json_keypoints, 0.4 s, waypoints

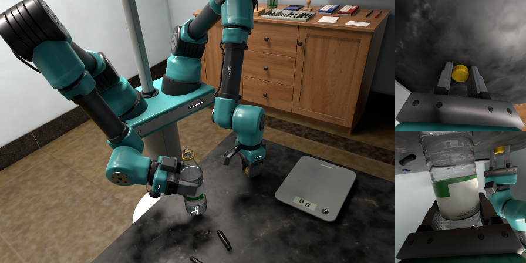R 587 -199 114, 60 74 -32, -78 63 -1, 62. L 585 20 14, 0 0 -100, -97 23 0, 31. Camera 1107 -494 688, -69 44 -57, 60 80 -11
{"right": {"points": [515.1, -286.9, 152.0, 618.8, -224.4, 114.4, 555.1, -172.9, 113.7]}, "left": {"points": [585.1, 19.6, 134.2, 560.0, 26.0, 14.3, 609.6, 14.1, 14.1]}}

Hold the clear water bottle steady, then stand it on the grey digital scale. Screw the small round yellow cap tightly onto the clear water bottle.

{"right": {"points": [515.5, -287.5, 152.3, 617.3, -223.6, 114.4, 557.6, -175.2, 113.7]}, "left": {"points": [585.0, 19.6, 134.2, 562.4, 25.4, 14.3, 607.1, 14.7, 14.2]}}
